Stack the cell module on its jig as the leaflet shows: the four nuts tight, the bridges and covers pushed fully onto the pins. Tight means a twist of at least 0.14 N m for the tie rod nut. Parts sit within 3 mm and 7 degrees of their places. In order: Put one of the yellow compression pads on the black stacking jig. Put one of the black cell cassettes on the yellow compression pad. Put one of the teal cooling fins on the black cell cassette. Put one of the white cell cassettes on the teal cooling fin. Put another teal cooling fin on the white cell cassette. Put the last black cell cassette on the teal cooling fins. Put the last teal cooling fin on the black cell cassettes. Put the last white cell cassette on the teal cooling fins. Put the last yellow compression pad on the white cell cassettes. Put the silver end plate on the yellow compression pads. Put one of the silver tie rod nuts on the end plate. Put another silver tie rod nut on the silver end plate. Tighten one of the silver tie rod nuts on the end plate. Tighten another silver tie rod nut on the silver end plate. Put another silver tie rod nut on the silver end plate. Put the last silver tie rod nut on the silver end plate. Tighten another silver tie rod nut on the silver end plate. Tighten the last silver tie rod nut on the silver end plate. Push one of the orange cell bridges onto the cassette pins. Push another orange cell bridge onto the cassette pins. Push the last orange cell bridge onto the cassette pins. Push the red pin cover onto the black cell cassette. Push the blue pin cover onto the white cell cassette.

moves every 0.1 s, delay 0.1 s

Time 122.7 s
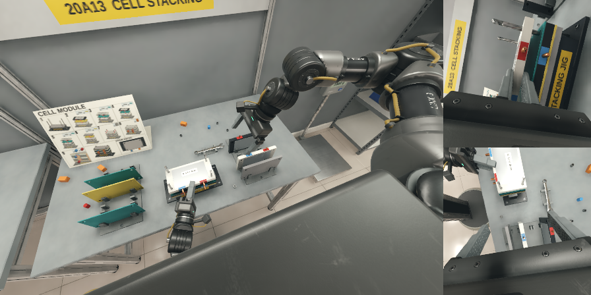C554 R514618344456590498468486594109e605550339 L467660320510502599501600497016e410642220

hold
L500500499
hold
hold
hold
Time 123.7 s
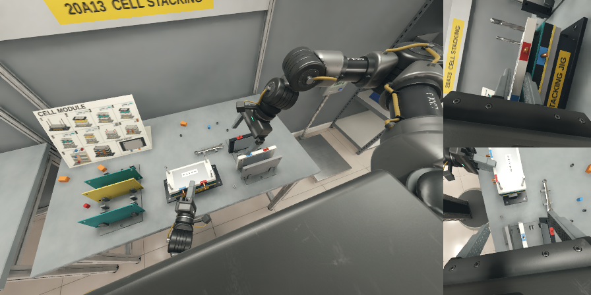C554 R514618344456590498468486594109e605550339 L467661320510504599502600496024e410642219

L510497484
L514497478
L518497472
L518497470
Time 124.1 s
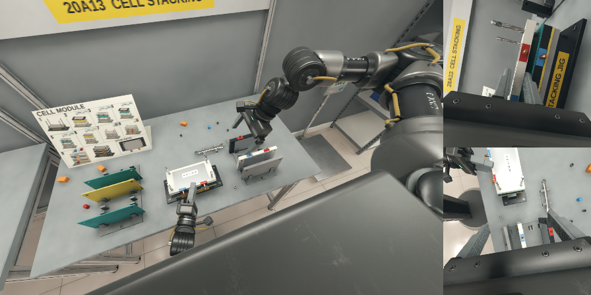C555 R515618343457590498468487594109e606550337 L470660316509503600502600497023e413642216

L509497479
L502499494
L499501501500500500500
hold
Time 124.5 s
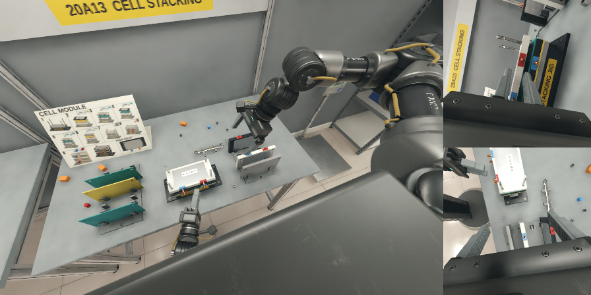C554 R514618344456590498468486594109e605550340 L473660311510503599502600497023e414643214

hold
hold
hold
L495496498499501500500
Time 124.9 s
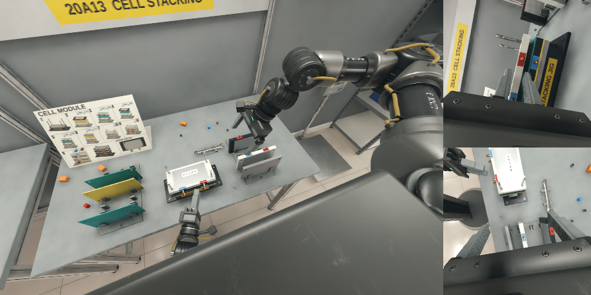C554 R514618344456590498468486594109e605550340 L473660311510503599501600497023e414643214

L489490497497501499500
L478481492494502498500
L469473487492503497500e454486493
L463469487490504497500
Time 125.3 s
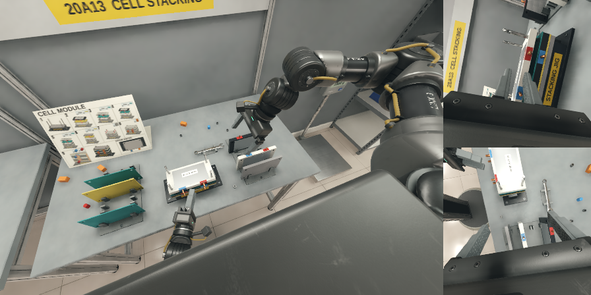C554 R514618344456590498468486594109e605550339 L467655308512508599503600491023e408641211

L462470491487505497500
L462475500484505496500
L463480506483505496500
L464483509482505496500
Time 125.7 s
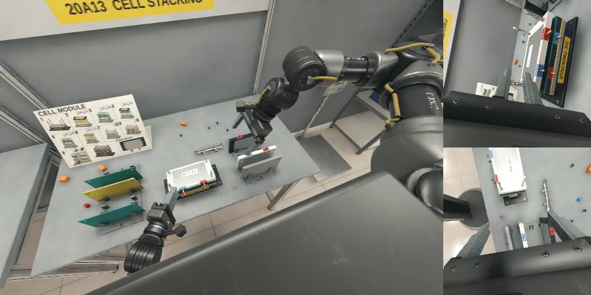C554 R514618344456590498468486594109e605550340 L453644306519526595506596472023e387633211

L465484509482506496500
L467484508482505496500
L468485507483504496500
L470487506483504496500e449418529
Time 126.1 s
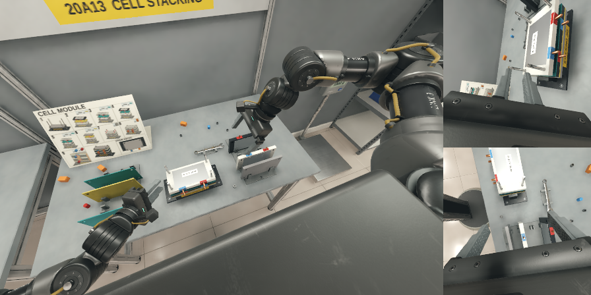C554 R514618344456590498468486594109e605550340 L440637310527546584508586450023e363613222

L469488505483504496500e459420523
L469491502482503496505e471428520
L469497496480502496500
L468501491479499496500
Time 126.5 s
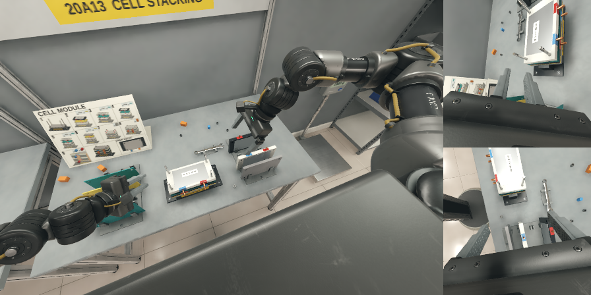C554 R514618344456590498468486594109e605550339 L428633311533561572510573433028e347584231

L470506486479497496497
L472508483478496495500
L474509481478496495500
L475508482479495495500
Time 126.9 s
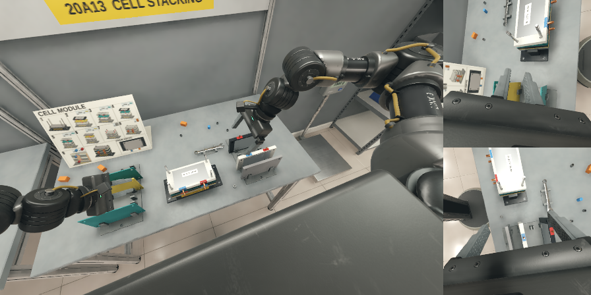C554 R514618344456590498468486594109e605550340 L416634306534577554517552416025e342568233

L475508482480495495500
L475508482479495495500
L475508482480496495500
L475508482481496495500
